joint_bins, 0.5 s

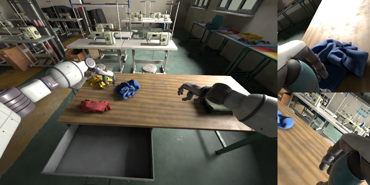R joints 46 72 -40 122 40 -44 40, 658 -328 959, 24 6 -97, 94 25 25, 28, tips 21 34 153, 30 82 155, 5 82 155. L joints 88 43 -74 67 104 -58 -51, 854 262 912, 0 -2 -100, -45 89 -2, 28, tips 21 -34 153, 29 -82 155, 6 -82 155. Torso joints 501. Base. Head 0 45. Camera 183 0 1471, 71 0 -71, 0 -100 0

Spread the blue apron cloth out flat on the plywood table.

128 128 128 129 128 128 128 60 128 128 128 128 128 128 128 128 128 127 89 133 64 138 104 68 61 128 128 128 128 128 128 128 128 128 128 128 128 128 128 128
